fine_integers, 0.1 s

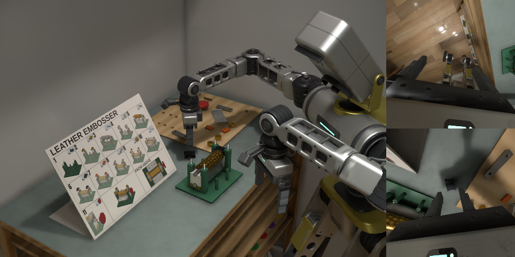R 382 -429 77, 0 0 -100, -24 -97 0, 39. L 369 165 263, 0 0 -100, 0 -100 0, 110. Base. Camera 862 1045 1045, -27 -81 -51, -95 32 -1
38188,-42924,7654,-31179,3746,41,3914,36900,16453,26345,31410,25,4,11000,0,0,0

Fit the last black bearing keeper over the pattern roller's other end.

38188,-42921,7254,-31200,3785,32,3913,36861,16442,26350,31410,24,8,11000,-9,1,-1
